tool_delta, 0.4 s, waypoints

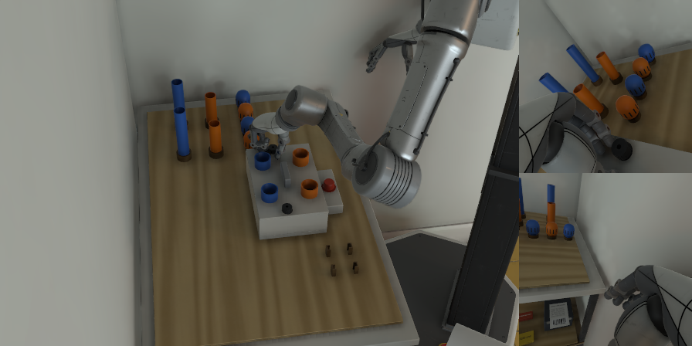R 368 1179 1704, -17 94 -28, -87 -1 49, 104, tips 9 -10 133, 25 112 135, 7 113 135, -11 113 131. L 19 1179 1368, 1 100 2, 81 0 -59, 28, tips 15 -28 134, 25 -73 136, 7 -73 136, -11 -43 71. Base. Camera 2079, -1 68 74, 100 1 0

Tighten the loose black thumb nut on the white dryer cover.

R499500500500500500500t500500500i500500500m500500500r500500500 L521496501500500488499t500500500i500500500m500501500r500500500 B500500500
